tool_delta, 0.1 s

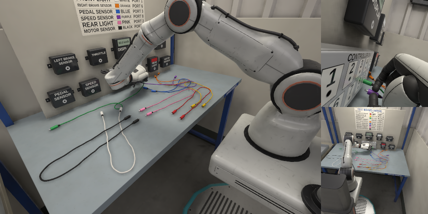R -156 374 944, -1 77 64, 55 -53 64, 0, tips 25 52 155, 26 78 157, 9 64 89, -14 61 79, -32 60 71. Base. Camera 422, -1 52 86, 100 2 0

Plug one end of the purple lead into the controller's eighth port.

R506500502499494501500t502509496i502491495m500501500r500500500l501499501 B500500500
